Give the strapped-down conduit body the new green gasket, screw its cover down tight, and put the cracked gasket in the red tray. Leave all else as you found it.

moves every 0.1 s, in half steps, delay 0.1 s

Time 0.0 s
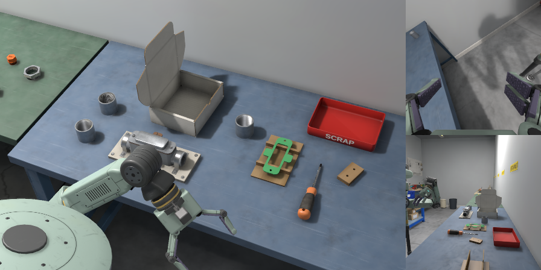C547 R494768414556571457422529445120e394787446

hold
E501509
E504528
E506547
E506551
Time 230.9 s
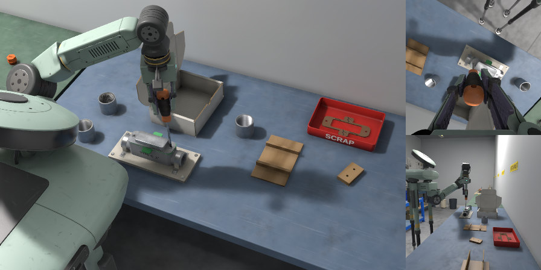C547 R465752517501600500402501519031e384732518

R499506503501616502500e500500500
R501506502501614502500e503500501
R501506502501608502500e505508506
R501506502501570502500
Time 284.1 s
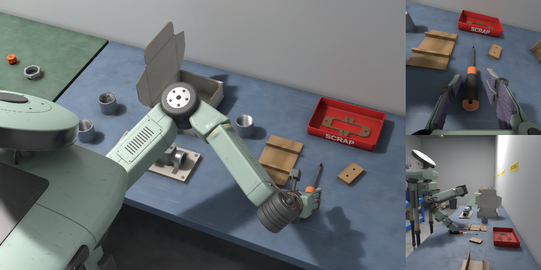C547 R555797474539563567591483463050e478744505

R486436462500500500500
R482438453
R481446451
R484460461
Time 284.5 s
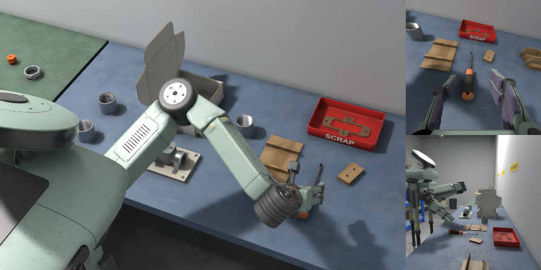C547 R551782466539563567591482463076e478735500

R490474474
R496486487
R498496496
hold
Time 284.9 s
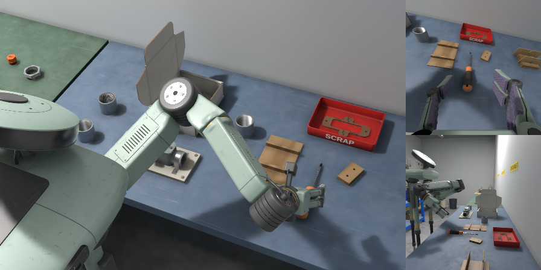C547 R549777461539563567591483463080e479734497

hold
hold
hold
hold
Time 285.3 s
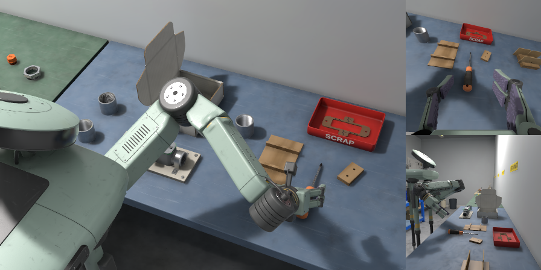C547 R549777461539563567591483463080e479734498

hold
hold
hold
hold
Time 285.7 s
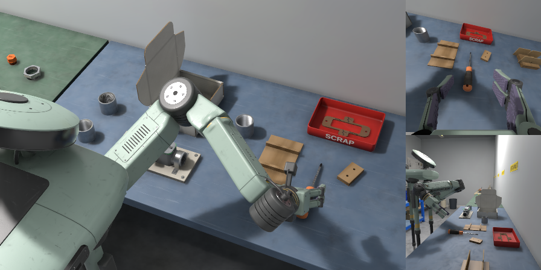C547 R549777461539563567591483463080e479734498

done
